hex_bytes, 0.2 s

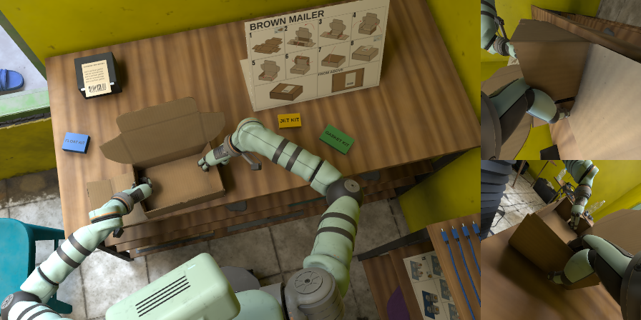R -57 1261 397, -8 100 0, -97 -8 -24, 33, tips 13 19 105, 18 64 105, 3 65 106. L -277 1281 349, -23 76 61, -92 2 -38, 0, tips 8 -28 104, 17 -36 103, 4 -39 104. Base. Camera 1296, 1 95 31, 100 -2 0

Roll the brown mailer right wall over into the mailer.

7F17E880581D76E7E8A7E8018158007F77F4801800800800800800800800800800FFF800800800800800800800800800800800800
